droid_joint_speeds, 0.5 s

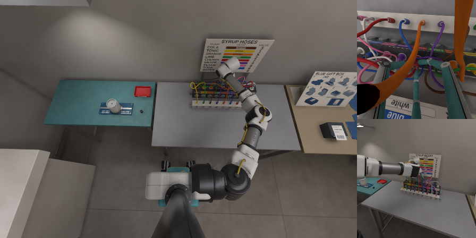R joints 70 37 -76 67 62 -82 -34, 731 -382 147, 15 -17 -98, 45 89 -8, 9, tips 0 -10 199, 8 6 198, -11 6 199. Torso joints 519. Base. Head 0 68. Camera 31 -8 1169, 37 0 -93, 0 -100 0

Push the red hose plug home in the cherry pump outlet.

[-0.01, -0.01, 0.00, -0.01, 0.00, 0.01, 0.00, 0.82, 0.000, 0.009, -0.007, -0.011, -0.008, -0.009, 0.011, -0.007, -0.010, 0.000, 0.000, 0.000, 0.000, 0.00, 0.00]
